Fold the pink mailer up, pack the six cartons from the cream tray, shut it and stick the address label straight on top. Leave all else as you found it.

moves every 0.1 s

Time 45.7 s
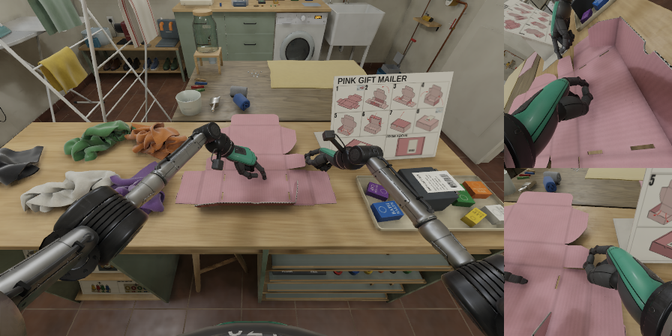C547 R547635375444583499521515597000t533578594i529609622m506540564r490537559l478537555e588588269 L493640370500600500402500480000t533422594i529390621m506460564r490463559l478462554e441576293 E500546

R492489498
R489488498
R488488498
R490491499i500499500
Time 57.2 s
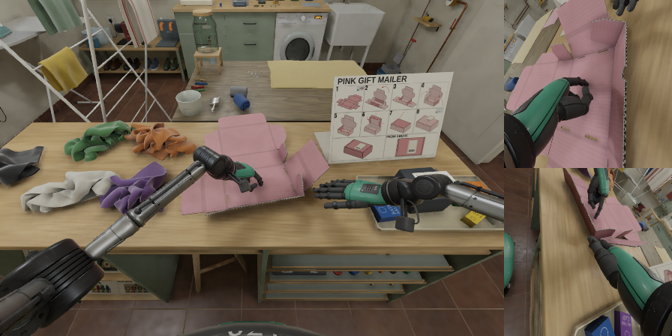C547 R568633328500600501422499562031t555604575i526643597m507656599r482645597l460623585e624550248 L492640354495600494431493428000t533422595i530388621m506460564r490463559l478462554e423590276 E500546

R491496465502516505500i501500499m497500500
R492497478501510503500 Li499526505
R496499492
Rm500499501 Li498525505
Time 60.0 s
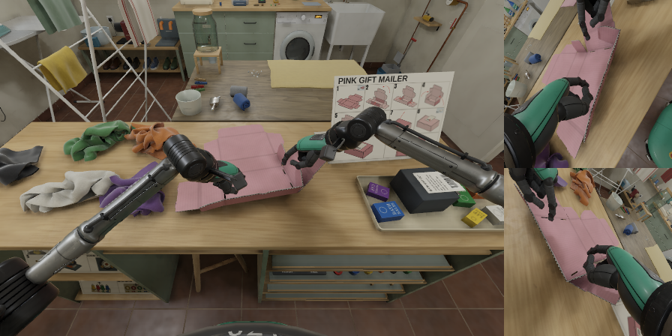C547 R535612354504600495430506571000t533578594i529610621m505540564r490538559l478537554e605563276 L480617331493599487454485412000t533422595i529391621m506460564r490463559l478462554e408588266 E500546

R461533519498499497500 L475499461498487500500i500499500
R470541514e468514518 L475506463499486500500
R480545509500500498500 L477513466499486500500
R491543504500500499500 L480522470498485501500
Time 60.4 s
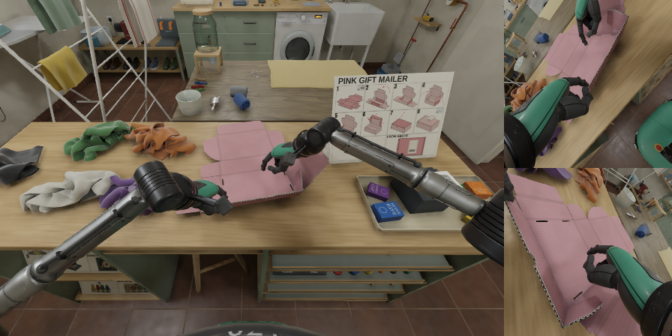C547 R522627360507599492430511570000t533578594i529610621m505540564r490538559l478537554e592569285 L471618317496599485471484405000t533422595i529390621m506460564r490463559l478462554e399587253 E500546

R498539501 L485528476498484501500
R501536499 L491534485499484501500
R501531499 L496532492499486501500
R501520499 L498522497
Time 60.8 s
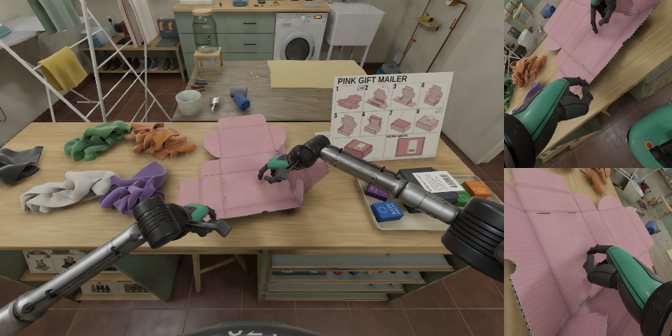C547 R520638362506600494430508571000t533578594i529610621m505540564r490538559l478537554e587574285 L466630310499599483492483402000t533422595i529390621m506460564r490463559l478462554e397589244 E500546

Ri499499501 L499510501499497500500i499500500
hold
Ri499498501
Ri499498501 L499501503
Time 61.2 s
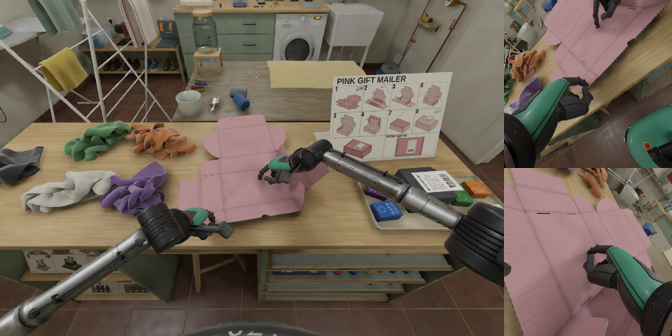C547 R520639362503600496429504571000t533578594i529611621m505540564r490538559l478537554e588574284 L466632310499599483495483402000t533422595i529389621m506460564r490463559l478462554e397589243 E500546

Ri499498501 L498496499502500500500i499501501
L497490495507500500500
L496488489511501500500
L496493484513501499500i500501500
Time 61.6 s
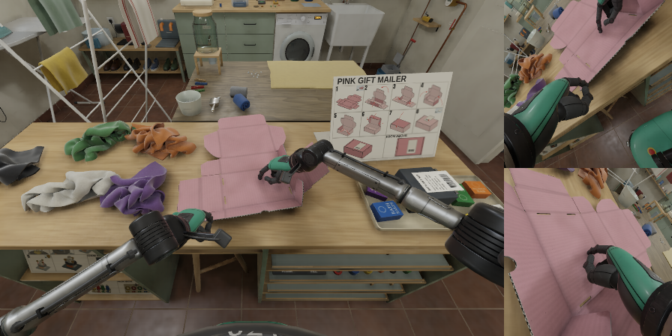C547 R520639362502600497429504571000t533578594i529610621m505540564r490538559l478537554e588574284 L465629308499600492494492401000t533422595i528390622m506460564r490463559l478462554e394587239 E500546

L497504483514501499500
Ri498498501 L498515485514501499500
L499515490510502499500i501500500
L500509496
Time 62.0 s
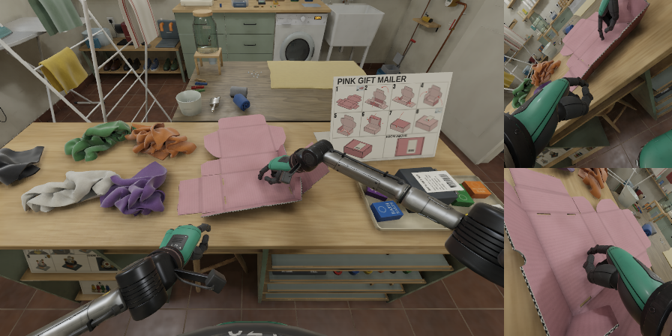C547 R520639362502600497429504571000t533578594i529610621m505540564r490538559l478537554e588574284 L465632302500600510492510401000t533422595i528390621m506460564r490463559l478462554e389582229 E500546

hold
Ri499497502
hold
hold
Ri499499501
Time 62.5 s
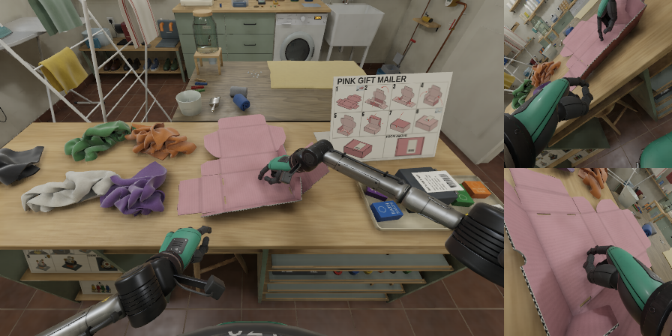C547 R520639362502600497429504571000t533578594i529610622m505540564r490538559l478537554e588574284 L465633301501599511492511401000t533422595i529390622m506460564r490463559l478462554e388581229 E500546

L499501504
L499501506
Ri499499500
hold
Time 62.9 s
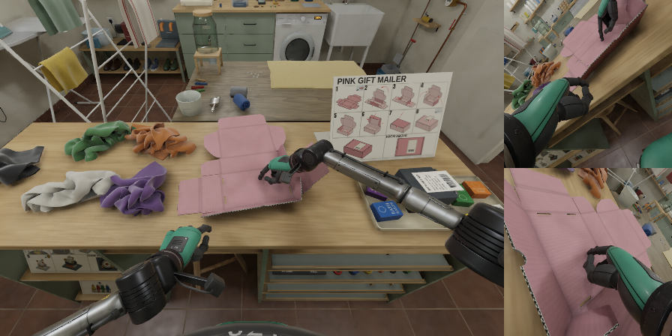C547 R520639362502600497429504571000t533578594i529611622m505540564r490538559l478537554e588574284 L465633302501599511492511401000t533422595i529390622m506460564r490463559l478462554e389582229 E500546

Ri499498500
Ri499499500
Ri499498500
Ri499497501 L498504509
L496507517
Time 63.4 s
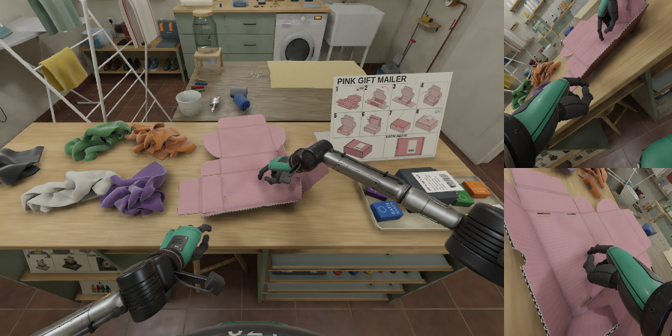C547 R520639362502600497429504571000t533578594i529611620m505540564r490538559l478537554e588574284 L464634304501599511492511401000t533422595i529390622m506460564r490463559l478462554e389582229 E500546

Ri499496502 L495508524
L495508525e503504513
L495502525496500500500e503503518
L495493523491500501500e504503523
